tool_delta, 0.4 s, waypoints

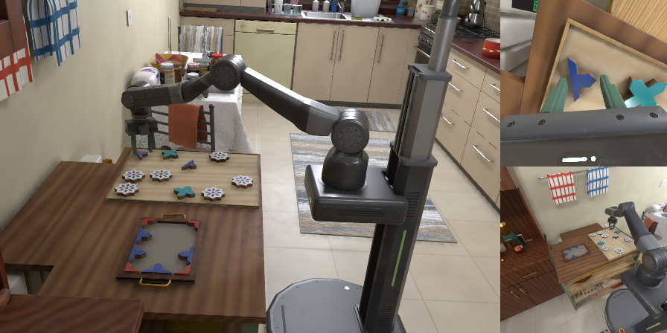R -367 753 1625, 0 100 0, 89 0 46, 48. Base. Camera 787, 2 44 90, 100 -5 0

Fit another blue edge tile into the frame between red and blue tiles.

R500500506500500500500 B500500500
